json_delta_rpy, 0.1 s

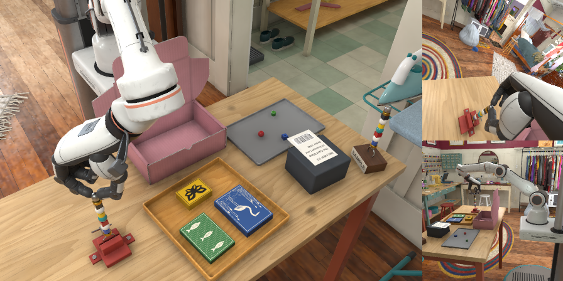R 655 -320 185, 0 -1 -100, -75 -66 1, 0, tips 24 50 155, 26 80 157, 9 62 108, -14 58 96, -31 56 86. Base. Camera 1176 -416 782, -59 43 -68, 58 81 0

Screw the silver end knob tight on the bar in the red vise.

{"arm": {"grip": 0.02, "thumb": {"thumb_x": -1.5, "thumb_y": -8.1, "thumb_z": 1.9}, "index": {"index_x": -0.8, "index_y": 7.2, "index_z": 1.9}}}
